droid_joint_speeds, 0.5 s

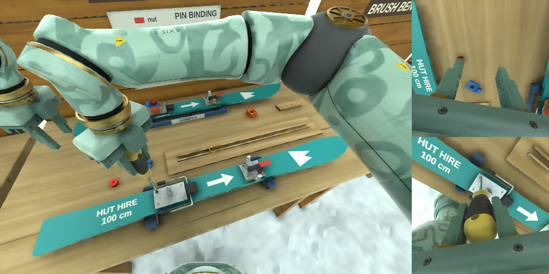R joints 112 -14 -89 87 -110 108 2, 334 148 220, 0 -1 -100, 90 -44 0, 32. L joints 85 73 -66 111 137 -130 -6, 428 392 196, 0 1 -100, 100 2 0, 46. Torso joints 315. Base. Head 0 49. Camera 153 0 508, 66 0 -75, 0 -100 0

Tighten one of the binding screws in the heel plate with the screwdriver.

[0.12, 0.01, -0.09, 0.03, 0.20, -0.18, -2.17, 1.00, 0.01, 0.00, 0.00, 0.00, 0.01, -0.01, 0.01, 0.58, -0.001, 0.000, 0.000, 0.000, 0.00, 0.00]
